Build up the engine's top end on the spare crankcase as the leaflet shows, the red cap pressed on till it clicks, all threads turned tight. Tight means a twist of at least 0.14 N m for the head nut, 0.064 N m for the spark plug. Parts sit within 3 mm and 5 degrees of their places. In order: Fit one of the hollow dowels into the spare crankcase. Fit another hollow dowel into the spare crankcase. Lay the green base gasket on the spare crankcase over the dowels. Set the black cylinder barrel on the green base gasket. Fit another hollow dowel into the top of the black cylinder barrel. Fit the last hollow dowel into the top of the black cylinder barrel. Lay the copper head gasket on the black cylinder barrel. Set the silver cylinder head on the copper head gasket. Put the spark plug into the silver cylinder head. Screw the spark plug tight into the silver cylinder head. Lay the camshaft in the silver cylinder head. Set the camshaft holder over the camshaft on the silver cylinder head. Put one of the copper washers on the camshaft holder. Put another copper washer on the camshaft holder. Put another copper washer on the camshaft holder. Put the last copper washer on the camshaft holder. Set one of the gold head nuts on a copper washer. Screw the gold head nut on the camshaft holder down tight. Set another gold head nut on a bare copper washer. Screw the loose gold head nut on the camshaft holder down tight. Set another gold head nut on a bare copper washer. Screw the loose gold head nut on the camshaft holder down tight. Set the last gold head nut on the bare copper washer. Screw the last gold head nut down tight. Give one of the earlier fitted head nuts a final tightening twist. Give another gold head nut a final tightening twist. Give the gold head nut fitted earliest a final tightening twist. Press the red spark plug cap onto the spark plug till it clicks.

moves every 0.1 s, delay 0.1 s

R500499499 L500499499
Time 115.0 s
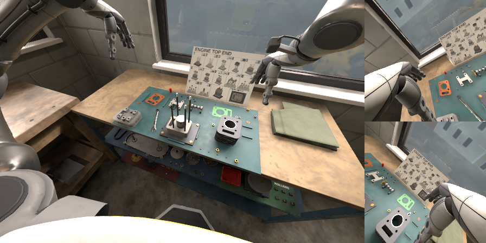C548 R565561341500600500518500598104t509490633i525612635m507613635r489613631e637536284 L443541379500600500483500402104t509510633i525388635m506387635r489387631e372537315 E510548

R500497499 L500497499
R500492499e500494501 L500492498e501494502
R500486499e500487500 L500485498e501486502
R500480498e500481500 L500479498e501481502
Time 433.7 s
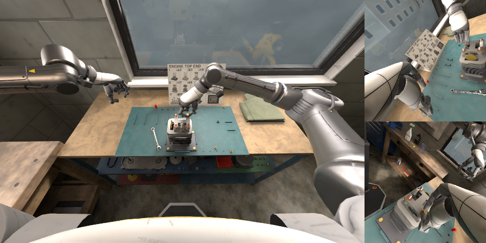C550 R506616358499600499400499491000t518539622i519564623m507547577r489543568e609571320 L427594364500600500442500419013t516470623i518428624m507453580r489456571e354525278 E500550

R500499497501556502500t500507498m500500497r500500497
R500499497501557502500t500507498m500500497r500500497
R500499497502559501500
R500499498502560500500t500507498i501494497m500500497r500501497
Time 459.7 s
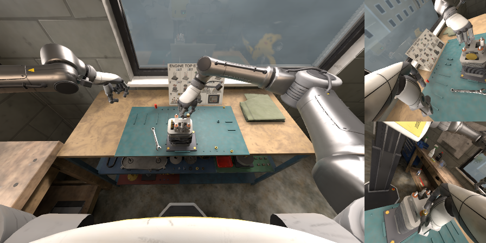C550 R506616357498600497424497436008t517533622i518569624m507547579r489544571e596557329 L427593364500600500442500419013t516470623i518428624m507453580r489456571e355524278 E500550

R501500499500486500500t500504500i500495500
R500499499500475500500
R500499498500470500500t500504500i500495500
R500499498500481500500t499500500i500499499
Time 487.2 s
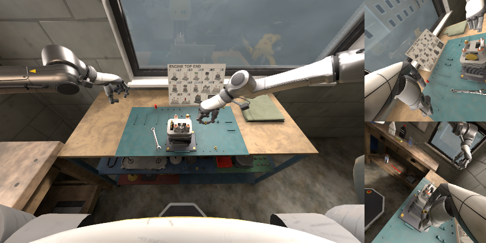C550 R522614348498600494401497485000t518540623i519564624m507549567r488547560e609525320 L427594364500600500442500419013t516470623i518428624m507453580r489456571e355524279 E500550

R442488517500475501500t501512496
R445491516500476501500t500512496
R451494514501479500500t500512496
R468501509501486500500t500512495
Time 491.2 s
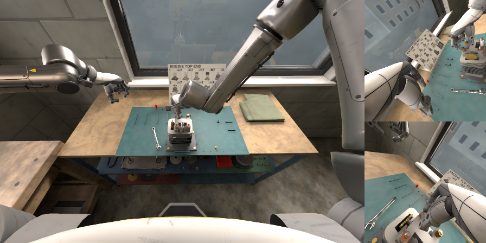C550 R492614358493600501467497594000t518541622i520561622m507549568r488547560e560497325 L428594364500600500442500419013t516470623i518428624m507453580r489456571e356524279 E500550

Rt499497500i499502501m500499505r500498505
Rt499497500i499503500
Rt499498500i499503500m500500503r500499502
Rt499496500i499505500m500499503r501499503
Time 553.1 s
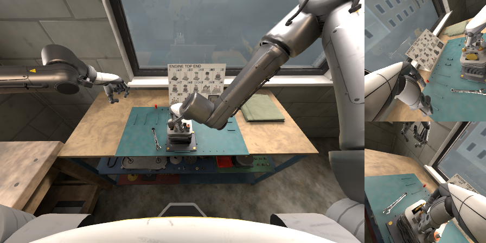C550 R492615343496600503467496594000t518538622i519560623m507548574r489545564e565505329 L427594364500600500442500419013t516470623i518428624m507453580r489456571e355524279 E500550

R502503497500539499500t501510497m499500497r500501497
R502503497501538499500t501510497m499500497e459504502
R501502497501538499500t501509497m500500497r500501498
R500502497500538499500t501510497m500500497r500501499e462504499
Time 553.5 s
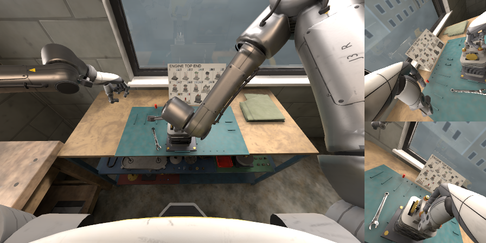C550 R492615343498600505522496597000t518538622i519559623m507548571r489546561e551507329 L428593364500600500442500419013t516470623i518428624m507453580r489456571e356524279 E500550

R500503497500536500500t501509497m500500497
R501503498500523500500t501509497
Rt501509497
Rt500505499i500497498m500499502r500499502
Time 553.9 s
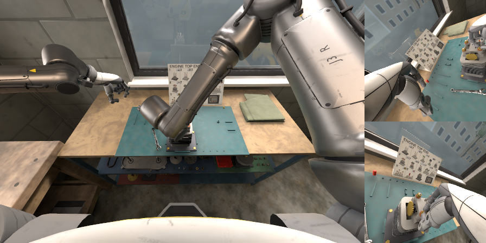C550 R493615342500600505559496581000t518539622i519560623m507549569r489547560e543508329 L428594364500600500442500419013t516470623i518428624m507453580r489456571e356524279 E500550

Rt500499500i500504500m500499507r500497507
Rt499495500i499508500m500499508r500498507
Rt499495500i499508501m499500507r500499506
Rm499500506r500499505
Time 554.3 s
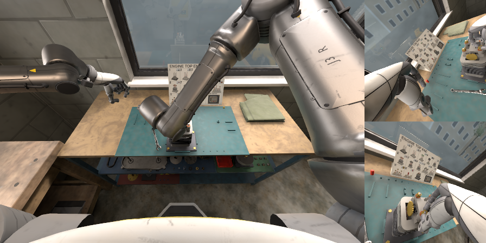C550 R493616342500600505559496581004t517536622i519565623m507547576r489544567e543509329 L428594364500600500442500419013t516470623i518428624m507453580r489456571e356524279 E500550

Rm500500502
Rm500500502
R501499498500497500500m500500501r500500501
R501499499500481500500e511496500
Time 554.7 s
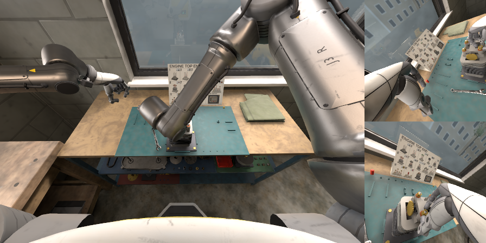C550 R492616342500600505559496581009t517533622i518569624m507547579r489543571e543508329 L428594364500600500442500419013t516470623i518428624m507453580r489456571e356524279 E500550

R501498500500463500500
R502498500499454499500
R503499499499452499500e546501502
R502499499500452500500
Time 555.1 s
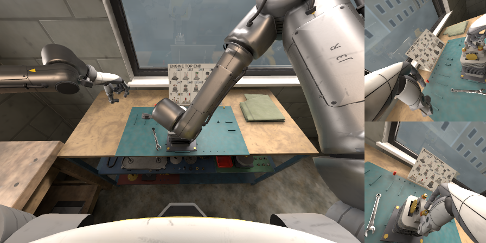C550 R492615342500600504510496599009t517533622i518569624m507547580r489543571e557507330 L428594364500600500442500419013t516470623i518428624m507453580r489456571e356524279 E500550

R501498499500452501500t500501500i500498500e551505498
R501498499500453501500t501505500i501495500
R501499499500459500500
R502499499500491500500t501505500i501495500e511502499
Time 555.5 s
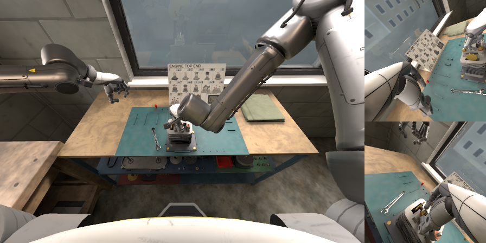C550 R492615342499600503445497583005t517535622i519567624m507547580r489543571e575508328 L427594364500600500442500419013t516470623i518428624m507453580r489456571e355524278 E500550

R501499499499526501500t500502500i500498499e477497503
R499499498499543501500t500504499i500495498m500500498r500500498
R499499498500547500500t501506497i501493496m500500496r500500497e450496503
R500499498501548500500t501507497
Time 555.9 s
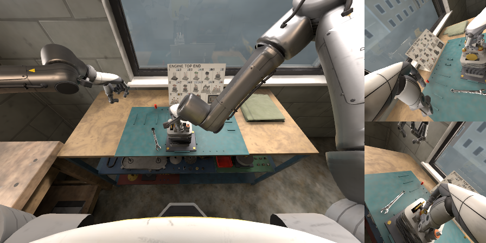C550 R492615342499600502476498597002t517537622i519564623m507547579r489543570e562507329 L427594364500600500442500419013t516470623i518428624m507453580r489456571e355524278 E500550

R501499499501548499500t501508497i501493497m500500497r500500497e448497497
R501499499501548499500t501508498i501494498m500500497r500500497
R500498498501542499500t500506499i500496499
R500498499500510499500t500502499i500499499m500500501r500500501e486500498
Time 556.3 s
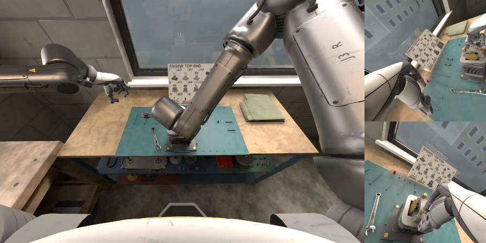C550 R492615342501600503544497590001t518538622i519563623m507547575r489543566e545507329 L428593364500600500442500419013t516470623i518428624m507453580r489456571e356524279 E500550

R501499500500475499500t500499499i500500499
R503499500501457499500i501500499r500500502
R503499499500453500500t500499500i500501500e544502503
R502499499500452501500t500499500i500501500
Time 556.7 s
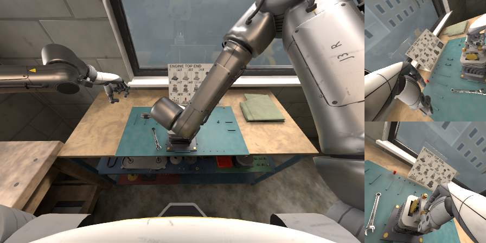C550 R492615342501600503510497599003t517536621i519564623m507547576r489543568e555506329 L428594364500600500442500419013t516470623i518428624m507453580r489456571e356524279 E500550

R501499499500452501500m500500504r500500503e554507500
R502499499500452501500t500503499i500497499m500500503r500500502
R502499499499459501500t500506499i500494498m500500499r500501499e544507496
R502500500499491501500t501507498i501493497r500500497
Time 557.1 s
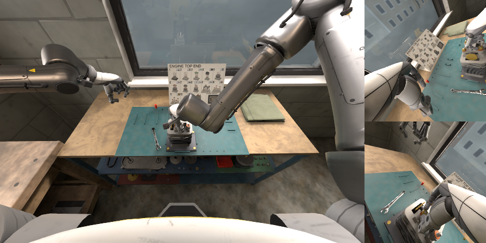C550 R492615342500600503444497583003t517536621i519564623m507547579r489543570e575508328 L428594364500600500442500419013t516470623i518428624m507453580r489456571e355524278 E500550

R501499499500526502500t500506499i501494498m500500497r500500497e478499503
R500499498500544501500t500505499i501494498m500500497r500500497
R500499498500548500500t500505499m500500497r500501497e450496503
R500500498500548500500t500506498i501494498m500500497r500501497e446495500
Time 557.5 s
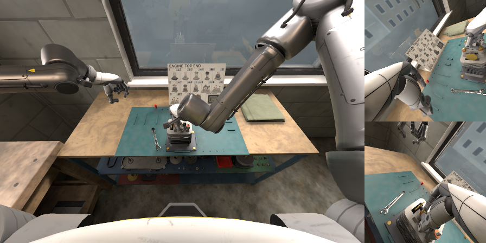C550 R492615342499600503477497597001t518538622i519563623m507547575r489544566e562507329 L427593364500600500442500419013t516470623i518428624m507453580r489456571e355524278 E500550

R501500499501548499500t500507498m500500497r500501497
R501499498501548499500t500507498m500500497r500501497
R500499498500542499500t500505498i500496498e463504497
R500500499500509499500t500502499i500498499m500500501r500500501
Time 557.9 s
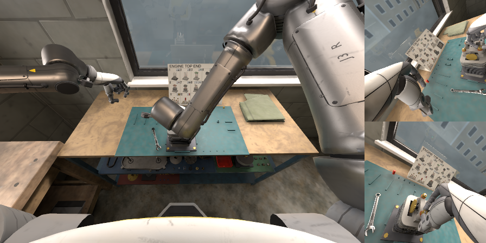C550 R492615342500600503544497590001t518538622i519563623m507547571r489545562e544507329 L428594364500600500442500419013t516470623i518428624m507453580r489456571e356524279 E500550

R501499499501474499500t500499500i500500499m500500502r500499502
R503499499501457499500i500500499e534499503
R503499499500453500500t500499500i500501500
R501499499500452501500t500499500e550504502
